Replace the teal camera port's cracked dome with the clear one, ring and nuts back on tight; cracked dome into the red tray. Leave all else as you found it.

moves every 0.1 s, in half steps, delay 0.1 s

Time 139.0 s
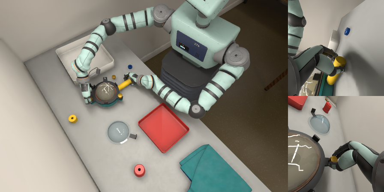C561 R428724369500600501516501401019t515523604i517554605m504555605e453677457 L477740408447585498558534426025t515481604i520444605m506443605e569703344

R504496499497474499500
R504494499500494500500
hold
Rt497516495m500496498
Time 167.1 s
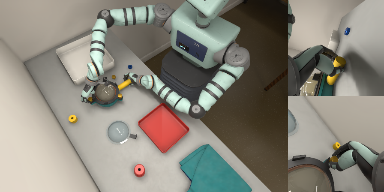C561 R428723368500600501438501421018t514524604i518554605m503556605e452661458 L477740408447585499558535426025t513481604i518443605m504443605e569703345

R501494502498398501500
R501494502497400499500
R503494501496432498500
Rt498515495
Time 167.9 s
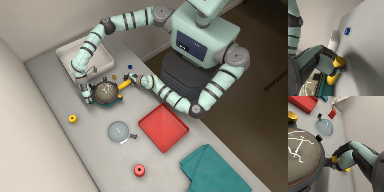C561 R428723369500600499521499402019t514523604i518554605m503555605e453672456 L477740408447585499558535426025t513481604i518443605m503443605e569703345

R503494501500510500500t501500500i500501500m500501500 Lm504523489
R503496501501544502500t501499500i500501500
R503496501503580501500t501498500i500502500m500502500e494450519
R503494501500594500500t501498500i500502500m500503500 Lm498521490
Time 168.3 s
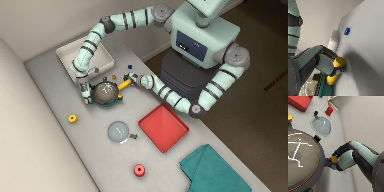C561 R428723368500600500505500400022t514522604i518555605m503556605e452670459 L477740408447585499558535426025t512481604i518444605m506443605e569703345

R504494499497598499500t500495500i499506500m500505500
R504496499499600498500t499496500i499506500
R503496498500600500500i500504500
R501496497501600502500t499499500
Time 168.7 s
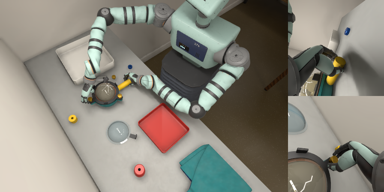C561 R428723368501600500437501422030t514518604i517561606m503561605e452659458 L477740408447585499558535426025t511481604i518444605m505443605e569703345

R502496499501600502500
R502496499501600502500e530494414
R503496501503596501500t499500500
R504494499503562501500
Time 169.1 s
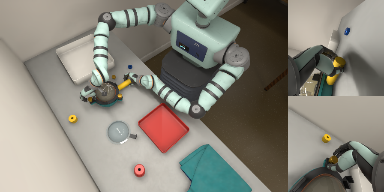C561 R427723368501600498401501486032t514517604i518562606m503562605e457656444 L477740408447585499558535426025t511481604i518443605m504443605e569703345

R506494501503524501500
hold
hold
R503498501t500502500i500497500m500498500
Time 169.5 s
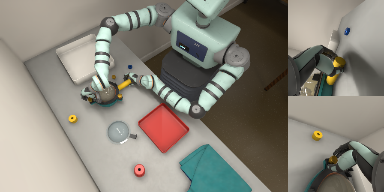C561 R427723368500600499401501514032t513517604i518562606m503562605e460656437 L477740408447585499558535426025t511481604i518444605m504443605e569703345

Rt500505500i500494500m500495500
hold
Rt500505500i500494500m500495500
Rt500504500m500495500
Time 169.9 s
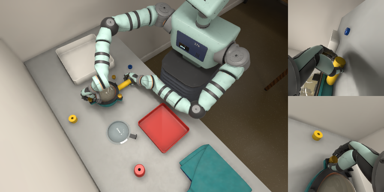C561 R427723368501600500401501514025t513520604i518558606m503558605e460656437 L477740408447585499558535426025t511481604i518443605m504442605e569703345

Rt500504500i500499500m500499500 Lt509448464m500522489
Rt500502499i500496499m500499499
Rt500508498i499492498m500497499
Rt501513496i499488497m501494498
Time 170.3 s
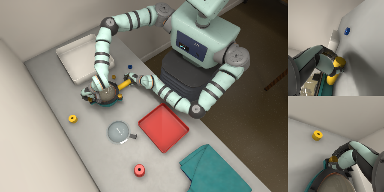C561 R427723368501600500401501514021t513523604i518556606m503557605e460656437 L477740408447585499558535426025t513481604i518444605m507443605e569703345

Rt501515495i499488496
Rt501516495i499488496m500494498
Rm500494498
hold
Ri500488496
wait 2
R504496502500496500500
R506496501500464500500
R506496501500426500500
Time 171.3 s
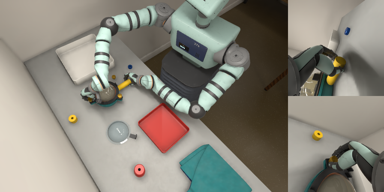C561 R427723368501600500401501513019t513524604i518554605m503555605e460656437 L477740408447585499558535426025t513481604i518444605m507443605e569703345

R505496504498406501500
R505496504498402501500e475510570
R504496502500402500500
R506496501500402500500
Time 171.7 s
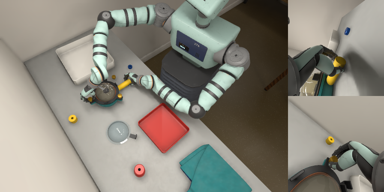C561 R428723368500600500413500451018t513524604i518554605m503555605e454657452 L477740408447585499558534426025t513481604i518444605m507443605e569703345

R504496502497402499500
R504496502497402499500
R501496502498404501500
R503496501497408499500
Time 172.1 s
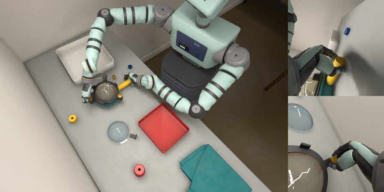C561 R428723368500600501468501405018t513524604i518554605m503555605e452662460 L477740408447585499558535426025t513481604i518444605m507443605e569703345

R503496501496438498500
R503496501497476499500
hold
hold
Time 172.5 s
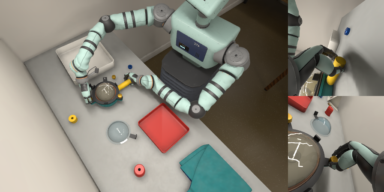C561 R428723369500600499513499401018t513523604i518554605m503555605e452670458 L477740408447585499558535426025t513481604i518444605m507443605e569703345

R503496501500504500500t500509498i499494498m500497499
R503496501500512500500t500501500i500499500m500499500
R503496501503546501500t500499500i500501500m500501500
R502496499503582501500t500499500i500502500m500502500 Lt509447463i498537477
